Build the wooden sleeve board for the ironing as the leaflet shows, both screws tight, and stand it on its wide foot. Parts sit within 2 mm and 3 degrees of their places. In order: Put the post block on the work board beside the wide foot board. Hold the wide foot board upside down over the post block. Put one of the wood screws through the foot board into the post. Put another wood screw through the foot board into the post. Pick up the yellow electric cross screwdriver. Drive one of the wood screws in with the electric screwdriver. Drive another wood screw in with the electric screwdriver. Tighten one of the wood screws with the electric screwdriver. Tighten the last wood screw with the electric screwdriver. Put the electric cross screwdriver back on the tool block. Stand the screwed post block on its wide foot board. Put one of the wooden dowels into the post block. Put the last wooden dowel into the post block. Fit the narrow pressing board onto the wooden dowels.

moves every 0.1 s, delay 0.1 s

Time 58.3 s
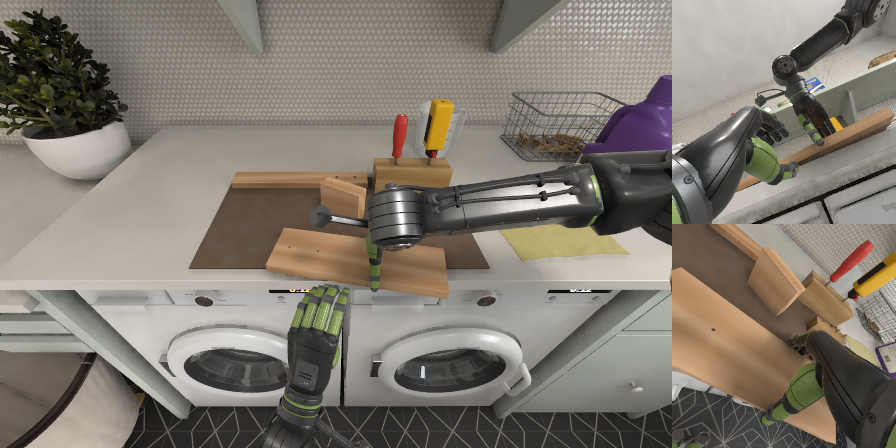C541 R519602344500600500522500598096t515485622i521607624m504607625r488607622l472601604e586535305 L501603319535500594500600500042t515482624i521424625m504424625r488424622l472422609e447627210 E500541

Rm500495501
hold
hold
hold
hold
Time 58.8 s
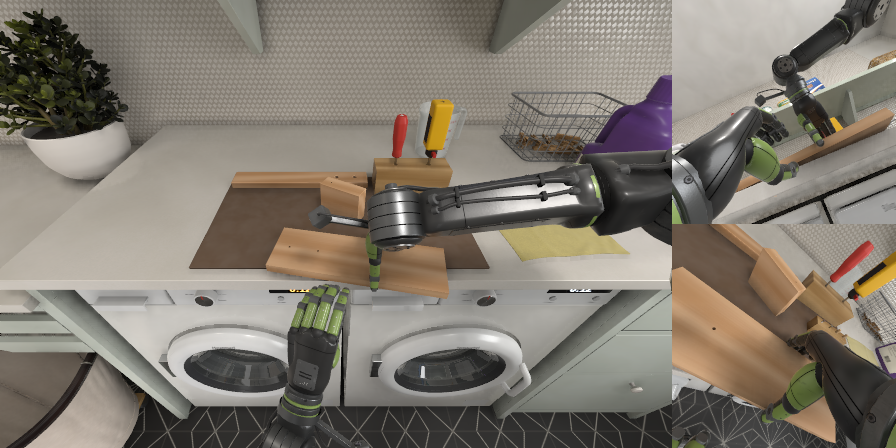C541 R519602344500600500521500598096t515486622i521608623m504607625r488607622l472601604e586535305 L501603319535500594500600500042t515482624i521425625m504424625r488424622l472422609e446627210 E500541

hold
hold
L500499501t500495500i500504500m500504500r500505500l500504500
L502499503
L505499506i500504500m500504500l500504500
L507500509t500496499m500501500e501503513
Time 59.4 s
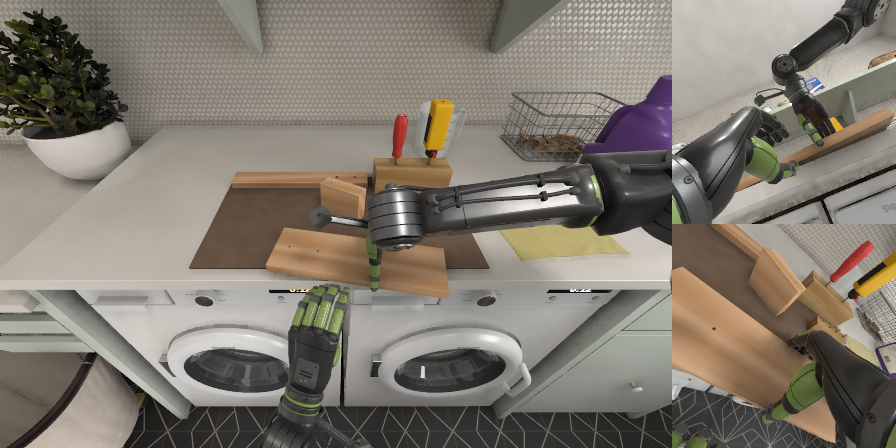C541 R519602344500600500521500598096t515486622i521608623m504607625r488607622l472601604e587535305 L501603320535500594500600500036t515479624i521427625m504427625r488428622l472425609e447627211 E500541

R500500497t499508501m500494501r499497501 L508500511t501485497i500507499m500503500e498505517
R500501494 L509499512500501501500t500494499i500503500m500501500e499505518
R500501492 L509499511t501486496i500508498m500505499e501504516
R500500490 L508499509t499509502i500497501m500500501e502503514
R500500491t497506501i500487504m500493501r500496501 L505499505m500499501e500502511
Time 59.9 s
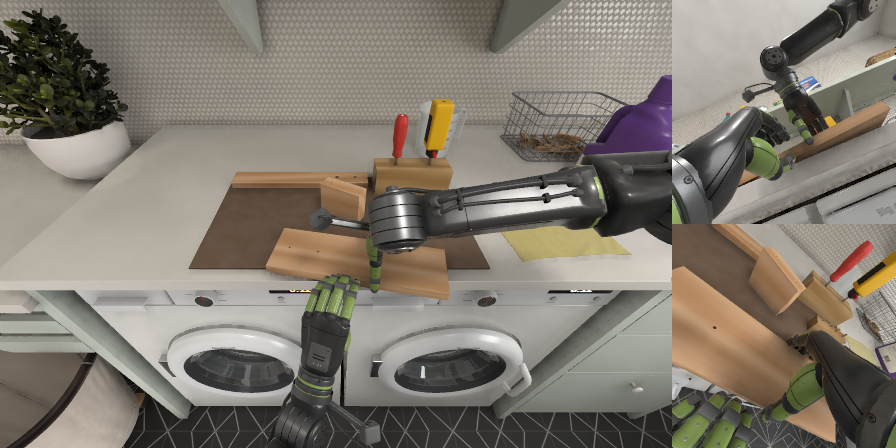C541 R519602342500600500521500598096t516487622i521609623m504608625r487608622l472601604e587535304 L506603326535500593499600500020t516467622i521433625m504431625r488429622l472427609e448630218 E500541

R500500493 L503498502e499501507
L501499501m500499500
hold
hold
Rt496508502i501489504
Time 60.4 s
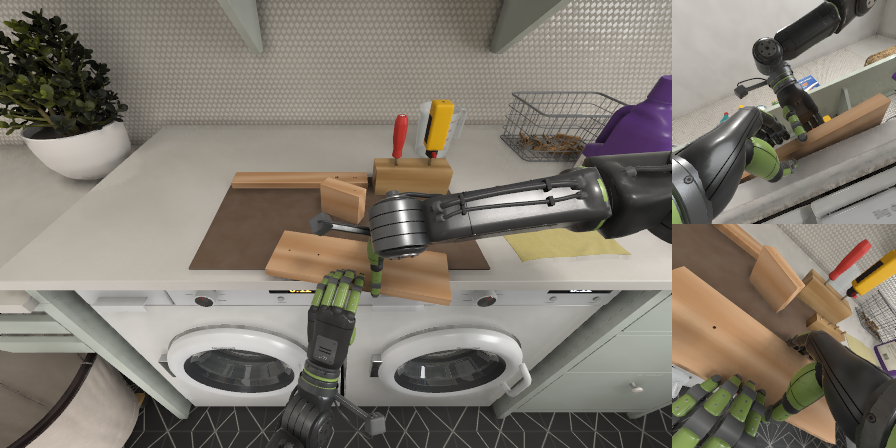C541 R519602340500600501522499598096t516486622i521608623m504607625r487607622l472601604e587535304 L508603328536501593499600500032t515477625i521430626m504430625r488429622l472427609e448630222 E500541

hold
Lt500495500i500504500m500505500r500505500l500505500
Lt501490498i500505499m500503499
Lt500496500i500504500m500504500
Lt501489497i500506498m500503499
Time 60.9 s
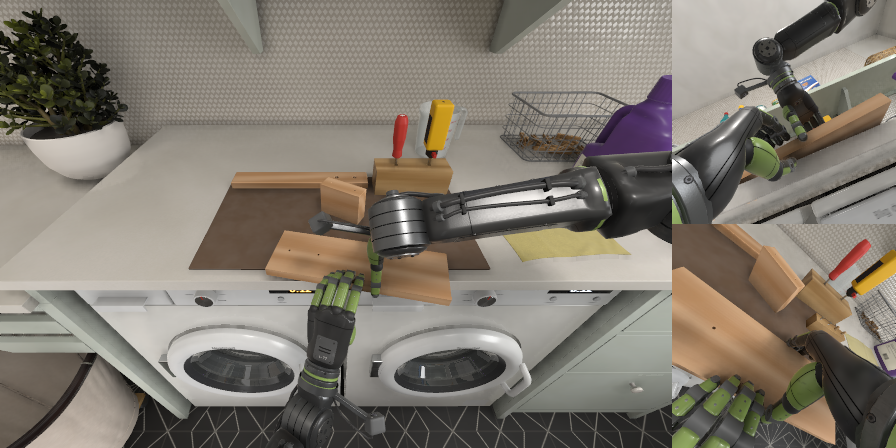C541 R519602340500600501522499598096t516485622i521608623m504607625r487607622l472601604e587535304 L508603328535501593499600500025t515473624i521433625m504433625r488433622l472430610e448630222 E500541

Lt502480493i500511497m500505498r500505500l500505500
Lt500502500i500499500m499500500r500500499l500501500
R500500496 Lt500505501m500498501r500499500
R500501494 Lt499506502i500495502r500497500l500498500
R499501492 Lt499504502i500498501
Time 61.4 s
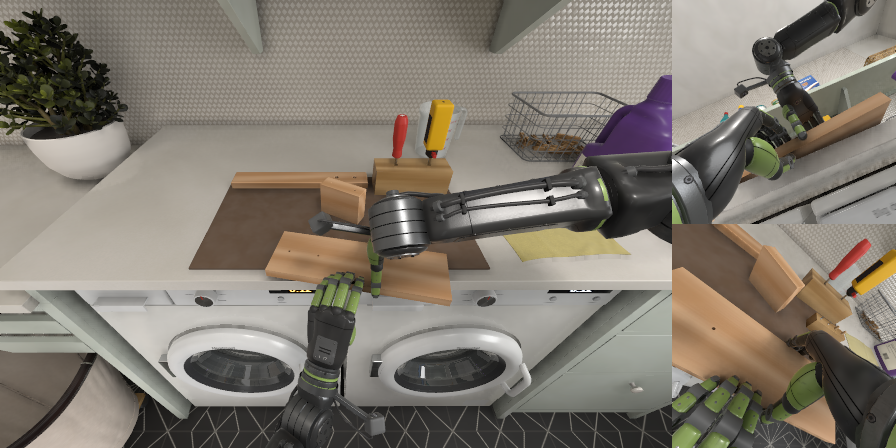C541 R519602340500600501522500598096t515485622i521608623m504606625r487607622l472601604e587535304 L508603328535500593499600500020t515470624i521436625m504435625r488435621l472433610e448630222 E500541

R499501490 Lt500501500
R499501488 Lt500499499
R499501487 Lt500498499
R499500487 Lt500499500
R500500487
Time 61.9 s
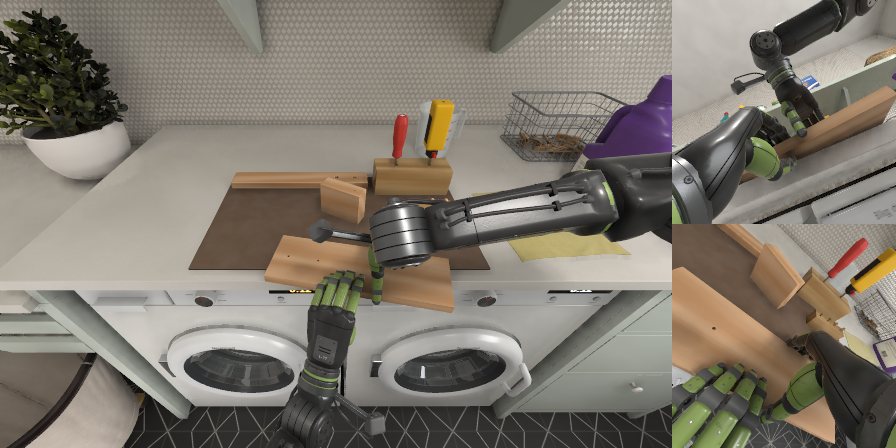C541 R519602336500600501522499598096t515486622i521608623m504607625r487607622l472601604e587535304 L508603328535500593499600500024t515472624i521434626m504434625r488434622l472432610e448630222 E500541

R500501488
R499501489t496509501m501495501r501498500 L499500499
R499500490
R499500491 L499500499
R499500493t497507501m500493501
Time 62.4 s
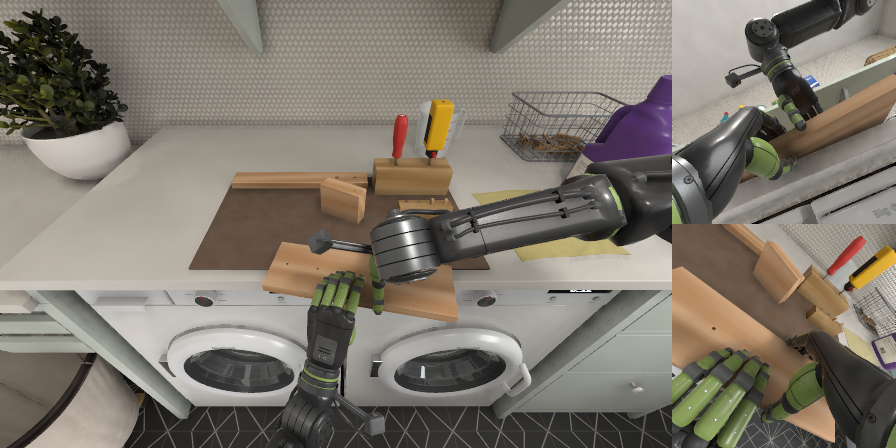C541 R519602331500600501522499598096t515487622i521609623m505608625r488608621l472601604e588535304 L508603328535501593499600500023t515472624i521434626m504434625r488434622l472432610e447630222 E500541

hold
hold
hold
hold
hold
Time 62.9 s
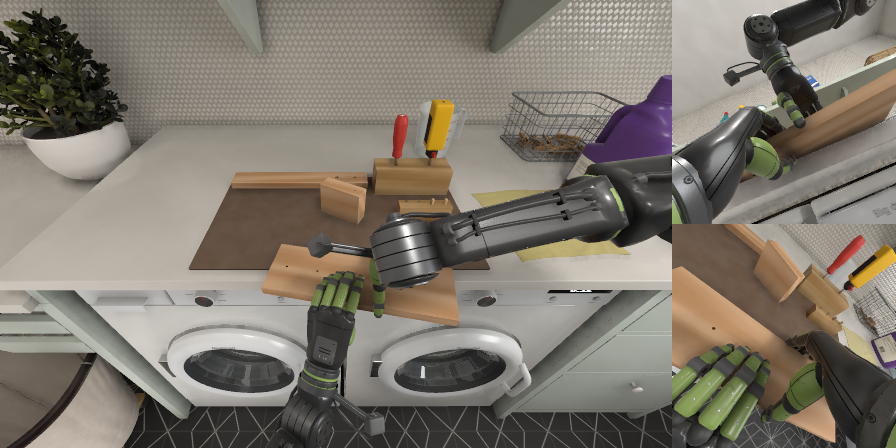C541 R519602330500600501522499598096t515486622i522609623m505607625r488608621l472601604e588535304 L507604328535501593499600500023t515472624i521434626m504434625r488434622l472432610e447630222 E500541

Lt500495500i500506500m500505500r500505500l500506500
hold
Rt498507502i499488504 Lt500495500i500507500m500505500r500506500l501506500
Lt500500499i500505500m500505500r500506500l501506500
Lt501492498i500505498m500502499
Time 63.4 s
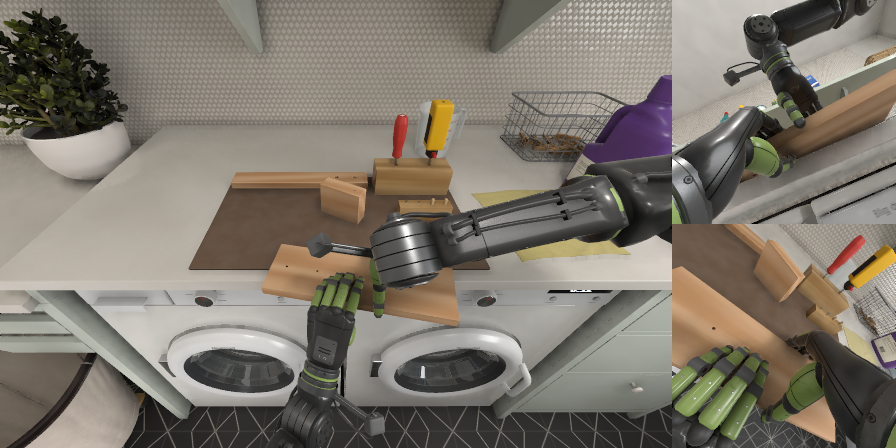C541 R519602330500600501522499598096t515486622i521609623m505607625r488607621l472601604e588535304 L507604328535500593499600500016t515469625i521439626m504438626r488438622l472438610e447630222 E500541

Rt500509502i500490503m500495501r500496501 Lt502480494i500509496m500503498r500503499
Rt502509502i500495501m499499500r500498500l500498501 Lt504468488i499512494m500504497r500504498
Rt502513504i500492500m499494500l500494503 Lt504467487i499512495r500505498
Ri500492500 Lm500505498l500502499
Rr500499500 Lr501505498
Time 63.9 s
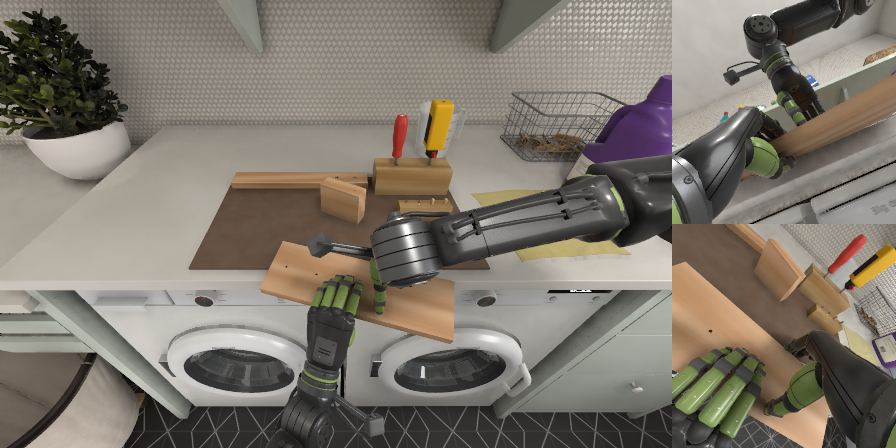C541 R519602330500600500521500598084t514498626i520596627m504598626r488603622l472597606e588535304 L507604328535501593499600500013t514471625i520444624m504442624r487442622l473442610e447630222 E500541

Rt501508501 Lm500504499
Rm500499500l500499500
Rr499499500
hold
Rt501497499i501502499m500505499r500504499l500506497
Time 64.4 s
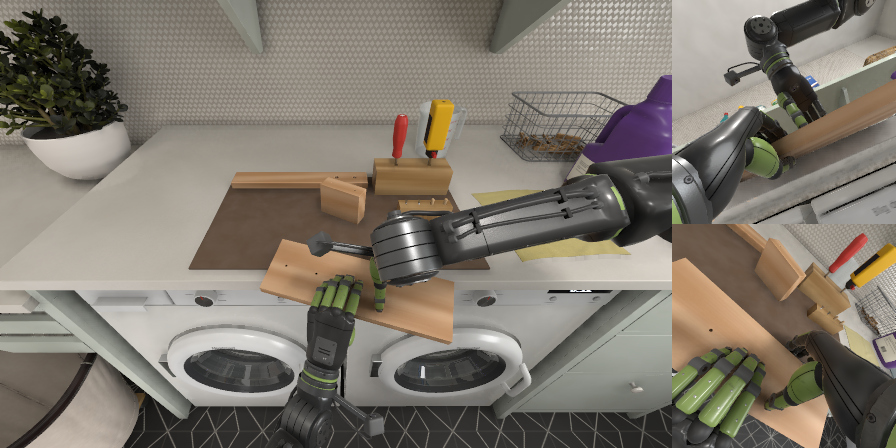C541 R519602330500600500521501598080t515501626i520596626m504596626r488602622l472594607e588535304 L507604328536500593499600500013t514472625i520445624m504442624r488442622l472443609e447630222 E500541

Rt500484495i501514495m500515496r500512496l500515492
Rt498477491i501520492m500521493r500514494l500518489
Rt500477490i500518493r500511494l500512492
Rt500484492l500508494
Rt501493496r500503499
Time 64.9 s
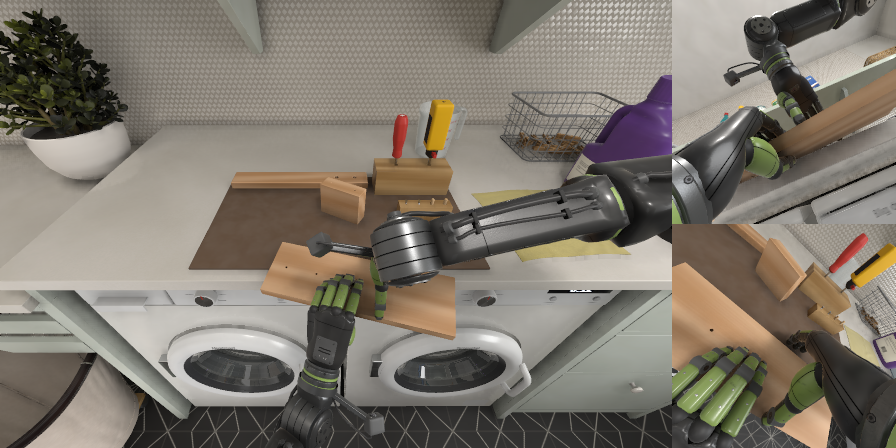C541 R519602330500600500521500598096t514478617i521615618m504616619r487616616l472611597e588535304 L508604328536500593499600500013t514470624i520443624m504442624r488442621l472443609e447630222 E500541

Rt501500500
R499498499t501503502
R499493499
R500486499e501488496
R500476499e502484494
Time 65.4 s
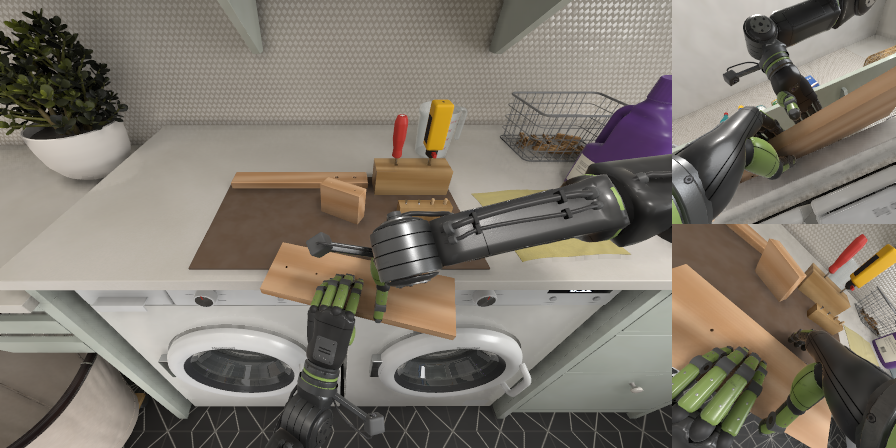C541 R519600330500600500521500598096t515476617i521617618m504617619r487618615l472615594e588533303 L508604328536501593499600500013t514470624i520443624m504442624r488442621l472443609e447630222 E500541

R500468499e504484493
R502465503e507483491
R507465509500499500500
R515468518500497500500
R522470527500496500500
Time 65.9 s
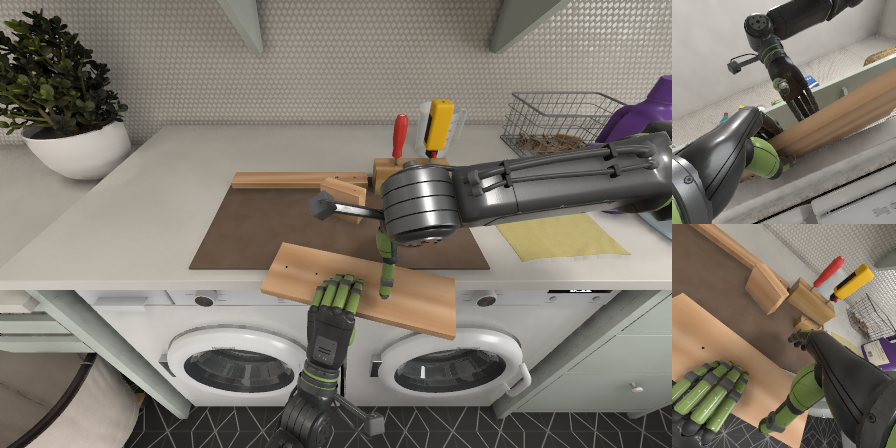C541 R521585332500600500521500598096t515476617i521617618m504617619r487618615l472615594e591526299 L508604328536501593499600500013t514470624i520443624m504442624r488442621l472443609e447630222 E500541

R528472533500495500500
R530472535500495500500
R530473535500495499500 Lt504469488m501505497
R529473535501495499500
R529472536501495500500e507498493
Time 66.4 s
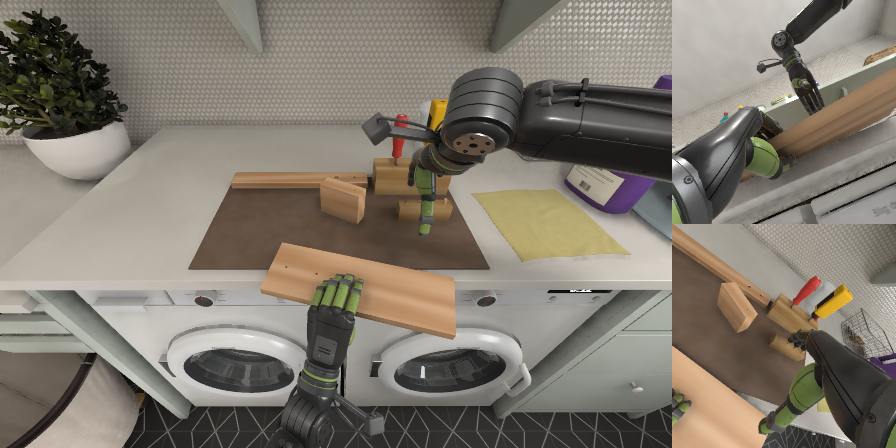C541 R536570350500600499512501599096t515476617i521617618m504617619r487618615l472615594e601526291 L507604328536501593498600500013t514470624i520443624m504442624r488442621l472443609e447630222 E500541

R529473535500495500500e502496496
R528474533501495499500
R525476530501496499500
R517482522501497500500
R510489512
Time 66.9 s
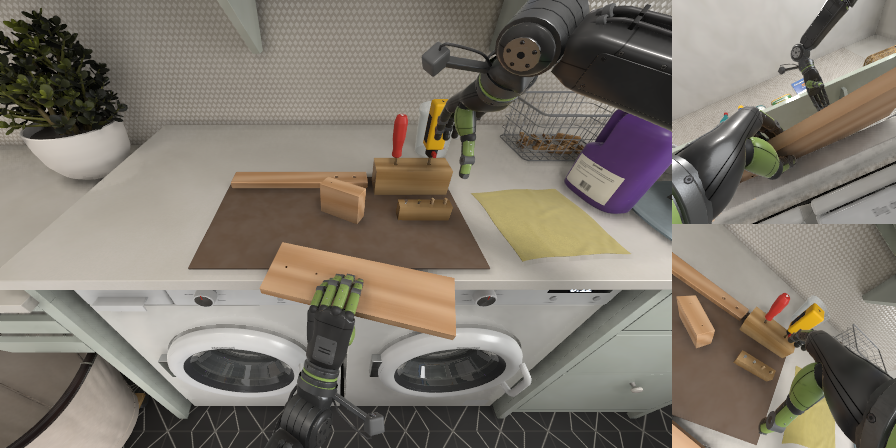C541 R552556369500600499503501600096t515476617i521617618m504617619r487618615l472615594e602524290 L507604328535501593498600500013t514470625i520444624m505442624r488442621l473443609e447630222 E500541

R504494504
hold
hold
hold
hold
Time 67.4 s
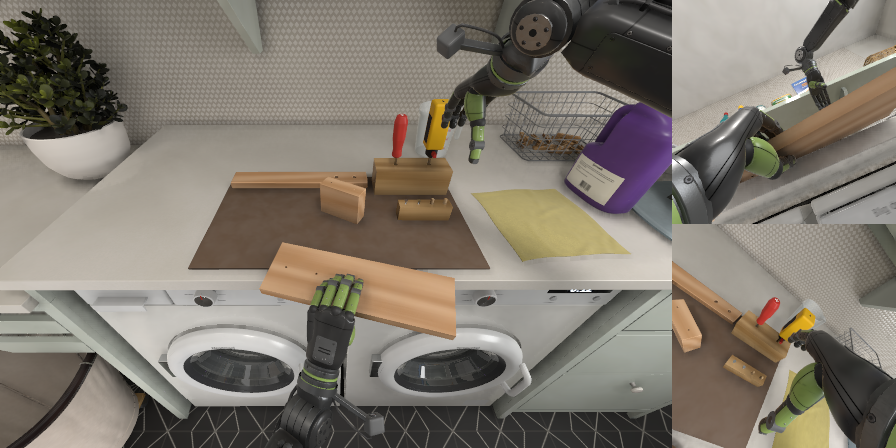C541 R555554373500600500501500600096t515476617i521617618m504617619r487618615l472615594e601524291 L507604328535501593499600500013t515470625i520444624m505442624r488442621l473443609e447630222 E500541

hold
R497499499
hold
hold
hold
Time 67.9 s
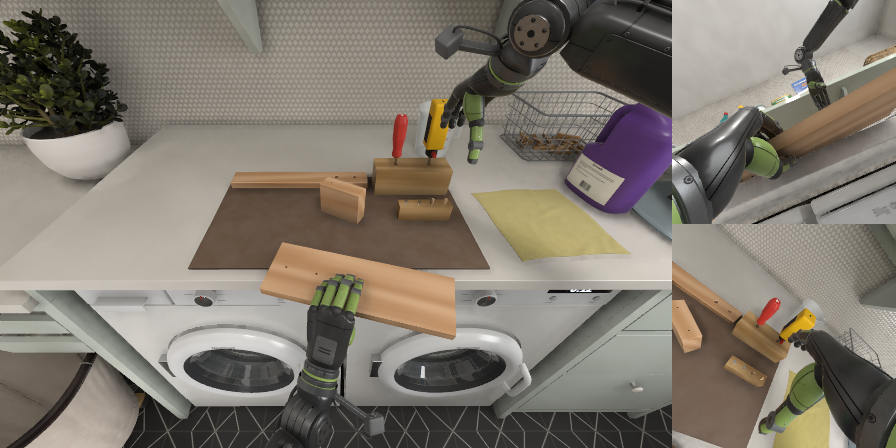C541 R554554373500600500501500600096t515476617i521617618m504617619r487618615l472615594e601524291 L507604328535501593499600500013t515470625i520444624m505442624r488442621l473443609e447630222 E500541

L499495499
L499492499
L499486499
L499481499e499500503
L497475502501501502500t502470489i500513495m500504499r500503499e493501509
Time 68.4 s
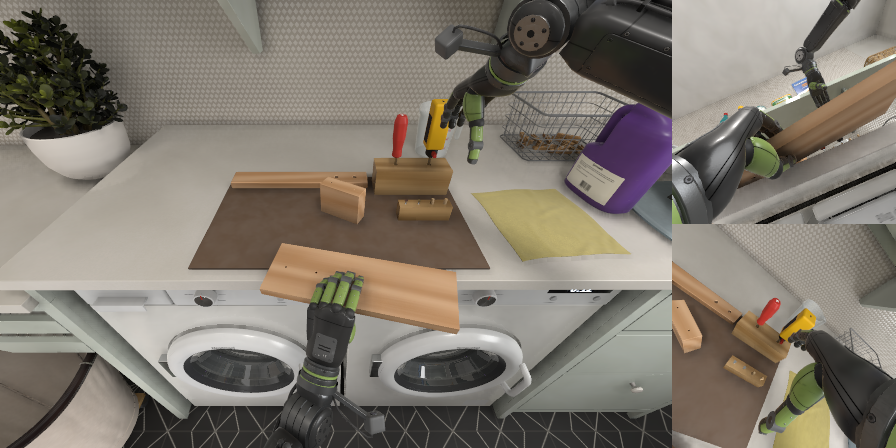C541 R554554373500600500501500600096t515476617i521617618m504617619r487618615l472615594e601524291 L507601328536501593499600500012t515470625i520443625m505442624r488443621l473444609e448630222 E500541

L494471506502502504500e490502515
R498499499 L489466513504504508500
L485461519506505511500
L482458524508506513500
L482458525508507515500
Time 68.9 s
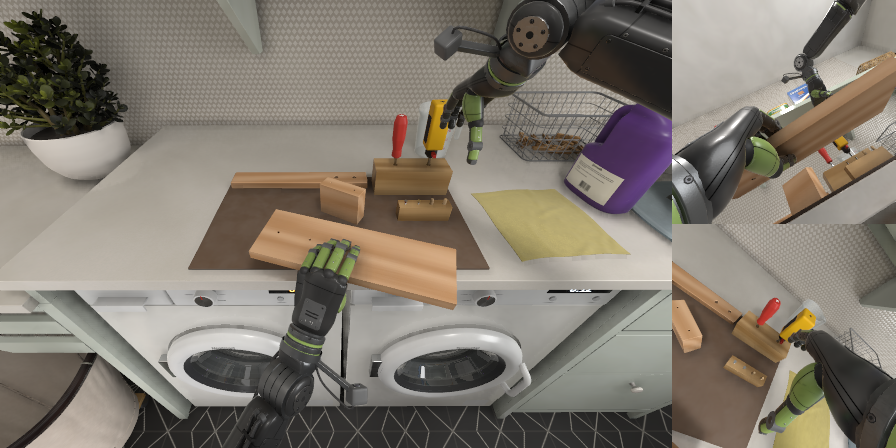C541 R554554373500600500501500600096t515476617i521617618m504617619r487618615l472615594e601525291 L503583335541500591485599507012t516469625i521442625m505442624r487443621l473444609e434631240 E500541

L482459524508507515500t500471488i499515494m500505497
L483461522509506515500
L485467516510505515500
L487473511511505515500
L489478507511505515500
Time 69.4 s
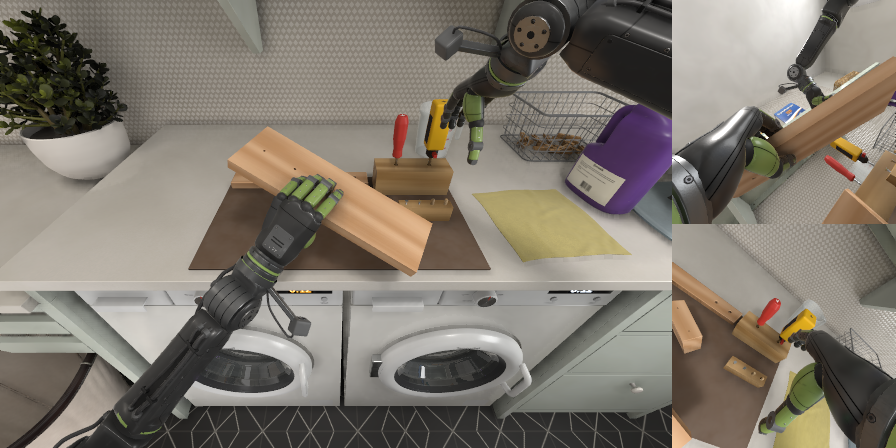C541 R555554372500600500501500600096t515476617i521617618m504617619r487618615l472615594e602524290 L496565347551499586461589524012t516469625i522442625m505442624r487443621l473444609e412618265 E500541

L490481506511504514500
L491483505512503514500
L491483505512504514500
L491482504511504515500
L491482504511504515500t499471489m500505498r501504499l501501500
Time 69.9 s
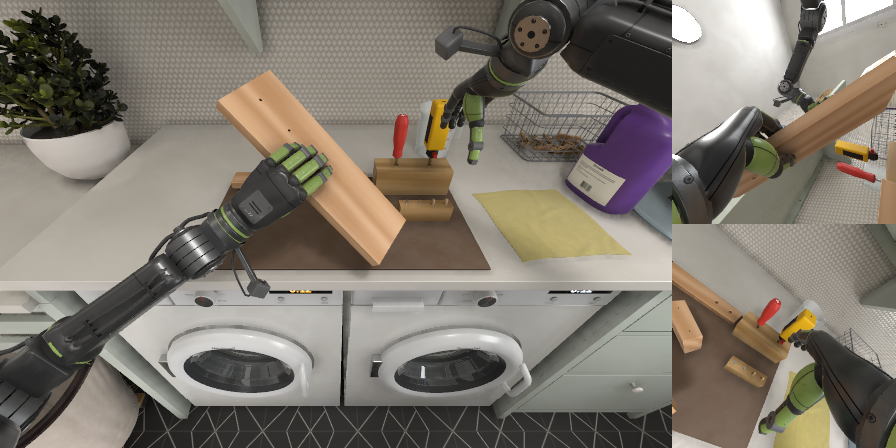C541 R555554372500600500501500600096t515476617i521617618m504617619r487618615l472615594e602524290 L491556351558496581442568544012t516469625i522442625m505442624r487443621l473444609e391592279 E500541

L491482504512504514500
L491482505512504514500
L491482505511504515500
L491482505511503515500
L491481505512503515500
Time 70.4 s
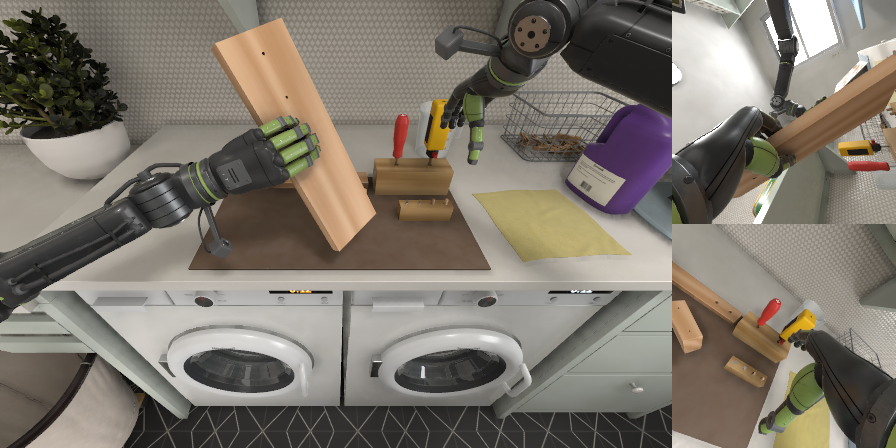C541 R555554372500600500501500600096t515476617i521617618m504617619r487618615l472615594e602524290 L486547354565496576431539561012t516469625i522442625m504442624r488443622l473444609e382566284 E500541

L492481504512504515500
L491483504511504515500t498472489r500505498
L490486505511503514500
L487491505512502514500
L484497505513501514500
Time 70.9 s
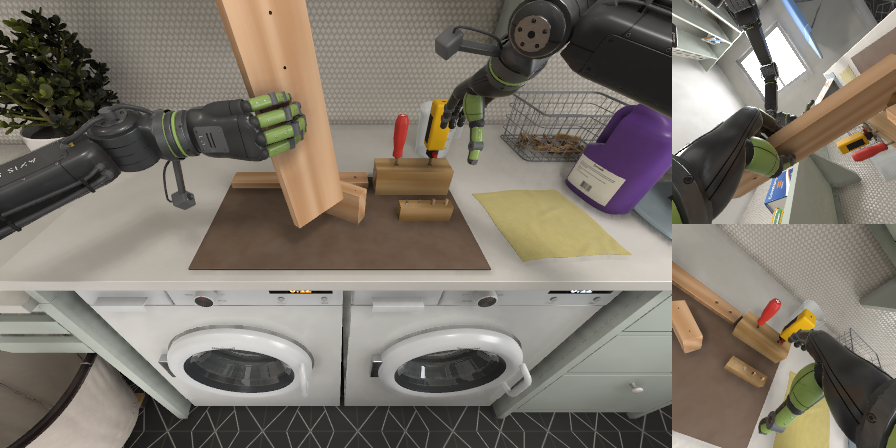C541 R555554372500600500501500600096t515476617i521617618m504617619r487618615l472615594e602524290 L481540357570499571429505570012t516469625i522442625m504442624r487443622l473444609e382550285 E500541

L482501506513500513500
L480505506513500513500
L479506506514500513500
L480506506514500513500
L481506506513500513500t497472489i498516493
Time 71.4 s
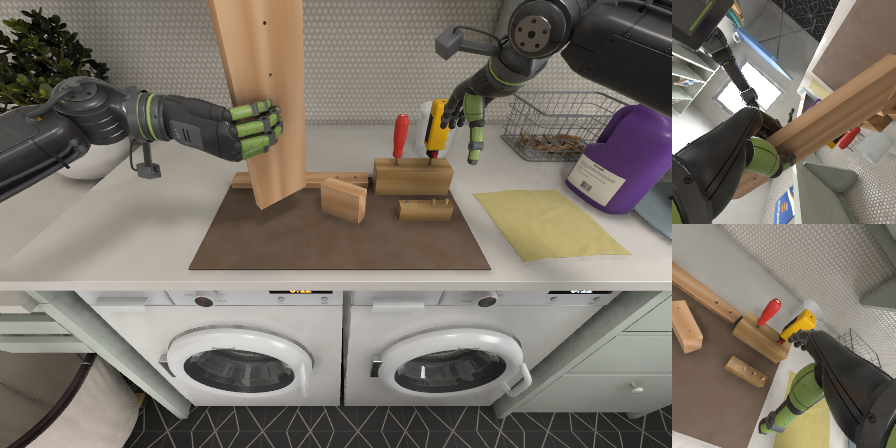C541 R555554372500600500501500600096t515476617i521617618m504617619r487618615l472615594e602524290 L470542361571500570434466567012t516469625i522442625m504442624r487443622l473444609e380544282 E500541

L480506506513500513500
L480506506514499514500
L480506506514499514500
L480506506513500513500
L480506506513500513500
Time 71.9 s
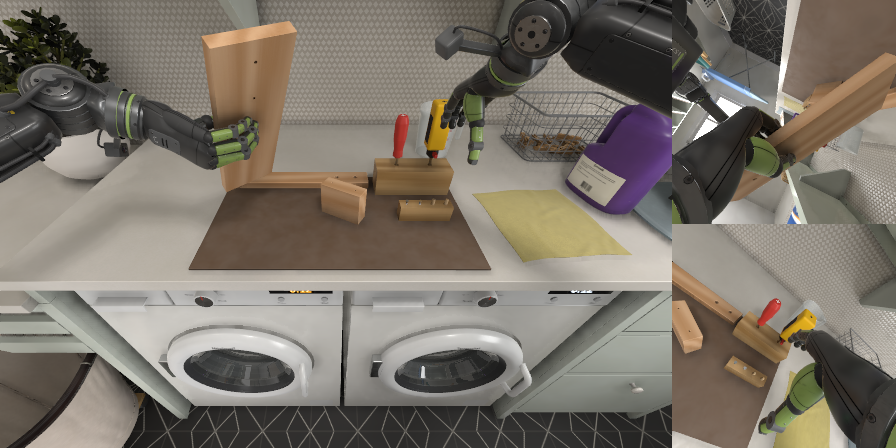C541 R555554372500600500501500600096t515476617i521617618m504617619r487618615l472615594e602524290 L458547365571500570447435554012t516468625i521441625m504441624r487443622l473444609e378543280 E500541

L480506506513500513500
L480506506514500513500t496473489i499518493
L481506505514500513500
L481506505513499513500
L480506506513499513500
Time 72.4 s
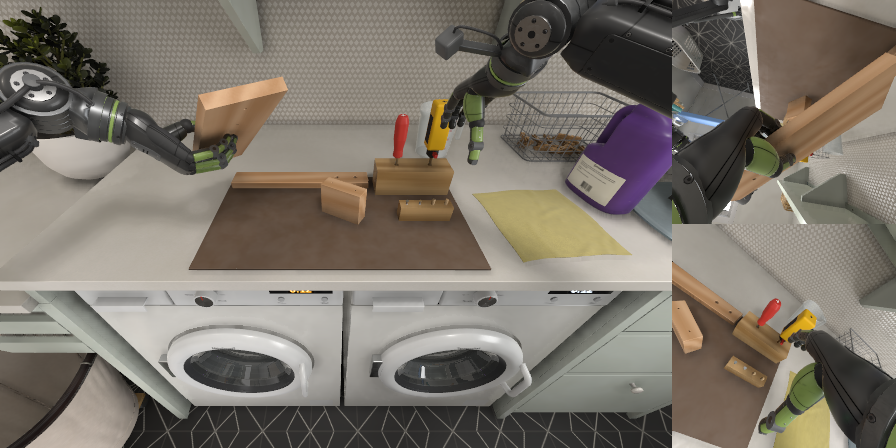C541 R555554372500600500501500600096t515476617i521617618m504617619r487618615l472615594e602524290 L448551369572500570464414537012t516468624i522441626m504441624r487443622l473444609e377543277 E500541

L480506506514500513500
L480506506514500513500
L481506506513499513500
L482505505512499513500
L484504504511500511500
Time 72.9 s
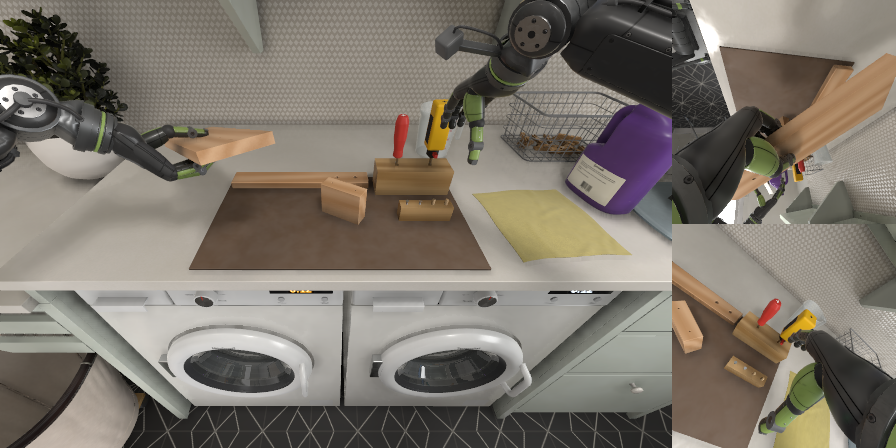C541 R555554372500600500501500600096t515476617i521617618m504617619r487618615l472615594e602524290 L437555373571500570487402513012t515468624i523441626m504441624r487443622l473444609e374544273 E500541

L490502503508500508500
L494501501505500505500
hold
L500498499t497474490i497519492r501506498l501502499
hold
